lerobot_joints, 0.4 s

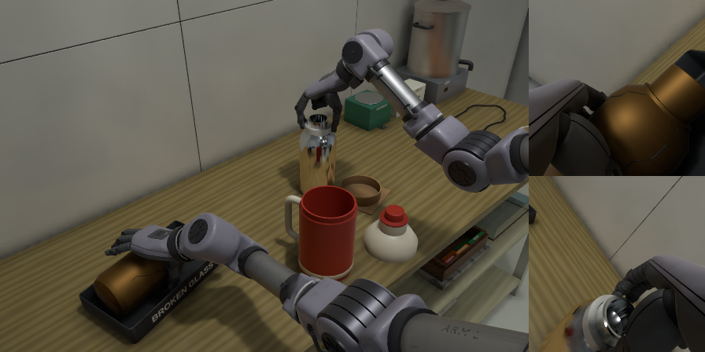R joints 48 12 76 23 -89 -17, 686 -336 974, 2 1 -100, 95 30 2, 57, tips 15 11 124, 24 83 125, 5 82 125, -12 42 56, -28 40 51. L joints 44 -14 34 -59 -31 46, 771 143 827, 35 23 -91, -92 -7 -38, 96, tips 15 19 119, 27 -111 122, 5 -114 121, -17 -113 118, -41 -109 98. Torso joints 404. Base. Camera 140 483 1484, 55 -62 -56, -76 -64 -4
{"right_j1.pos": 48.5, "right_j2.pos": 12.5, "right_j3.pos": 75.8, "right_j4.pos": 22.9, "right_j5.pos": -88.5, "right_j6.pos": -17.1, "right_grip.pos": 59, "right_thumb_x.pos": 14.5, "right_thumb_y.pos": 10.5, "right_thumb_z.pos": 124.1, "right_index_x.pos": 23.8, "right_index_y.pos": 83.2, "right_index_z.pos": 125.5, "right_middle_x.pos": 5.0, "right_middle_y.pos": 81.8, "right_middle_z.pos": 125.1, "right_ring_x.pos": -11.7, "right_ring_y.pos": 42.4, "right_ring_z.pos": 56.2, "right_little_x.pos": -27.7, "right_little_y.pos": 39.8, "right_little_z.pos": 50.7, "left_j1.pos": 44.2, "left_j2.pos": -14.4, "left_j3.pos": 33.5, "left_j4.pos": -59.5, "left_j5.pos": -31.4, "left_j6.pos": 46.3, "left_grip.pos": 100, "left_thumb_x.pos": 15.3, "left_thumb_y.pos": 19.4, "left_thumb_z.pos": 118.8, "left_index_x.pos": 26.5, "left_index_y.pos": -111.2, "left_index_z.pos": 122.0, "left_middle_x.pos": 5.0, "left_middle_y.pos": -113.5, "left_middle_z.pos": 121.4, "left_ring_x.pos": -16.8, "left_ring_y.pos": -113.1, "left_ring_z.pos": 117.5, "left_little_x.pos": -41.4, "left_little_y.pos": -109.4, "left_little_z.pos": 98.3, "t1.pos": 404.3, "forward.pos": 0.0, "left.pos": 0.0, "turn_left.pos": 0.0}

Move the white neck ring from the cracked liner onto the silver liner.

{"right_j1.pos": 47.3, "right_j2.pos": 12.4, "right_j3.pos": 75.9, "right_j4.pos": 22.8, "right_j5.pos": -88.4, "right_j6.pos": -17.1, "right_grip.pos": 44, "right_thumb_x.pos": 19.3, "right_thumb_y.pos": 56.6, "right_thumb_z.pos": 109.6, "right_index_x.pos": 21.8, "right_index_y.pos": 58.5, "right_index_z.pos": 121.5, "right_middle_x.pos": 5.0, "right_middle_y.pos": 58.2, "right_middle_z.pos": 118.5, "right_ring_x.pos": -11.5, "right_ring_y.pos": 41.6, "right_ring_z.pos": 56.7, "right_little_x.pos": -27.4, "right_little_y.pos": 39.8, "right_little_z.pos": 50.6, "left_j1.pos": 43.1, "left_j2.pos": -14.6, "left_j3.pos": 35.8, "left_j4.pos": -58.2, "left_j5.pos": -32.0, "left_j6.pos": 44.4, "left_grip.pos": 100, "left_thumb_x.pos": 15.2, "left_thumb_y.pos": 19.3, "left_thumb_z.pos": 118.8, "left_index_x.pos": 27.4, "left_index_y.pos": -115.0, "left_index_z.pos": 119.6, "left_middle_x.pos": 5.0, "left_middle_y.pos": -112.9, "left_middle_z.pos": 121.1, "left_ring_x.pos": -16.8, "left_ring_y.pos": -112.9, "left_ring_z.pos": 117.8, "left_little_x.pos": -40.7, "left_little_y.pos": -109.0, "left_little_z.pos": 98.8, "t1.pos": 403.6, "forward.pos": -0.2, "left.pos": 0.0, "turn_left.pos": 0.0}
